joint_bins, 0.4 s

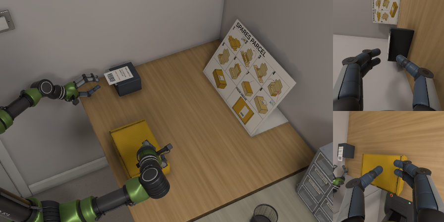R joints 9 14 94 73 -93 78, 618 -121 934, 42 49 -76, 21 -87 -44, 23, tips 0 -21 145, 12 20 146, -12 19 146. L joints 34 -12 95 37 -45 -51, 551 386 835, 100 0 0, 0 0 -100, 34, tips 0 26 145, 12 -25 146, -12 -25 147. Torso joints 615. Base. Camera 331 -824 2121, 26 57 -78, 91 -42 0

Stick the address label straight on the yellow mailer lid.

128 128 128 128 128 128 48 128 128 128 128 128 128 128 128 128 123 134 122 124 131 134 54 128 124 128 128 131 128 128 132 128 128 128 128 128
